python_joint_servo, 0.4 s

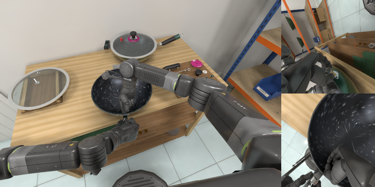R joints 61 11 -74 65 83 -91 42, 392 2 57, -84 4 -54, 53 25 -81, 0, tips 18 37 106, 19 54 108, 7 44 68, -10 41 61, -22 40 55. L joints 45 36 -92 132 -3 -60 -24, 336 3 89, 87 -2 -49, 19 93 31, 18, tips 17 -28 124, 24 -59 125, 6 -63 125, -10 -43 56, -22 -42 51. Torso joints 385. Base. Head -10 52. Camera 66 -12 630, 60 -11 -79, -17 -98 0
right.servo_j([1.065, 0.200, -1.293, 1.140, 1.452, -1.590, 0.728])
right.gripper.move(0.000)
right.move_thumb(0.018, 0.037, 0.106)
right.move_index(0.019, 0.054, 0.108)
right.move_middle(0.007, 0.044, 0.068)
right.move_ring(-0.010, 0.041, 0.061)
right.move_little(-0.022, 0.040, 0.055)
left.servo_j([0.779, 0.631, -1.609, 2.295, -0.058, -1.054, -0.424])
left.gripper.move(0.018)
left.move_thumb(0.017, -0.028, 0.124)
left.move_index(0.024, -0.059, 0.125)
left.move_middle(0.006, -0.063, 0.125)
left.move_ring(-0.010, -0.043, 0.056)
left.move_little(-0.022, -0.042, 0.051)
torso.move(0.385)
base.move(0.000, 0.000, 0.000)
head.move(-0.174, 0.909)

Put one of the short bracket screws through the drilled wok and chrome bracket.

right.servo_j([1.070, 0.195, -1.291, 1.129, 1.454, -1.593, 0.722])
right.move_thumb(0.018, 0.038, 0.105)
right.move_index(0.019, 0.053, 0.107)
right.move_middle(0.006, 0.044, 0.069)
right.move_ring(-0.010, 0.041, 0.060)
right.move_little(-0.021, 0.040, 0.055)
left.servo_j([0.780, 0.630, -1.608, 2.298, -0.056, -1.058, -0.425])
left.gripper.move(0.004)
left.move_thumb(0.016, -0.049, 0.117)
left.move_index(0.023, -0.054, 0.123)
left.move_middle(0.005, -0.047, 0.117)
